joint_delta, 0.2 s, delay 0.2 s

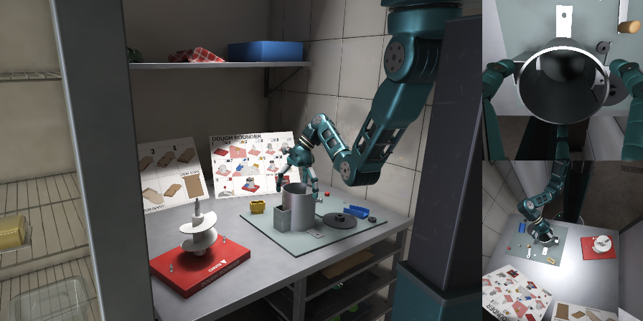R joints 4 23 92 41 -104 112, 512 38 158, 0 0 -100, -21 -98 0, 136, tips 0 -76 153, 66 38 153, -67 39 153. Torso joints 793. Base. Camera -501 546 601, 92 -26 -29, -27 -96 -1

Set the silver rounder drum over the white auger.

R500494477497520477489t500504500i493497500m505497499
